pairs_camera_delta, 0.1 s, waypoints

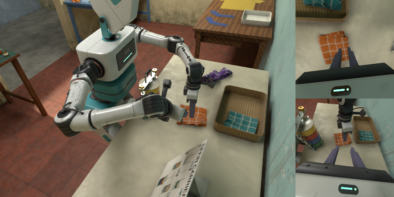R 133 55 869, 45 12 89, 82 34 -46, 49. L 231 78 1069, 9 80 59, -28 59 -76, 24. Base. Camera 855, -6 -75 -66

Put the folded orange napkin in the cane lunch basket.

R: position x=+0 y=+0 z=+1 | L: position x=+3 y=-14 z=+8 rotation rx=+0.5 ry=-0.2 rz=+0.1 | base forward=+0 left=+0 turn_left=+0.0
